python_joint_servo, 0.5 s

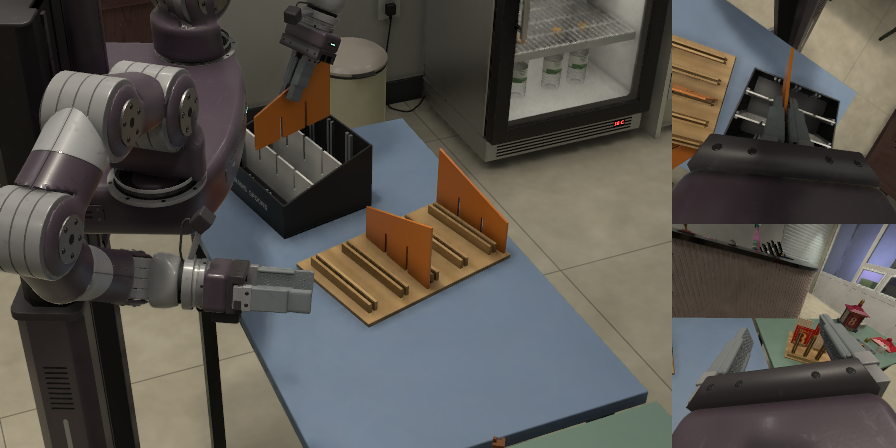R joints 104 66 31 133 -96 -77 105, 256 -298 296, 100 0 -7, 3 -91 41, 94. L joints 48 36 20 115 -1 39 0, 197 343 233, -35 -37 -86, -73 69 0, 8. Torso joints 877. Base. Camera 336 -1413 1187, -3 82 -58, 100 3 0
right.servo_j([1.814, 1.149, 0.544, 2.328, -1.670, -1.342, 1.837])
right.gripper.move(0.094)
left.servo_j([0.831, 0.635, 0.347, 2.010, -0.017, 0.687, 0.000])
left.gripper.move(0.008)
torso.move(0.877)
base.move(0.000, 0.000, 0.000)

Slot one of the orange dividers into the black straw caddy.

left.servo_j([0.855, 0.662, 0.329, 1.956, -0.198, 0.729, -0.044])
left.gripper.move(0.000)
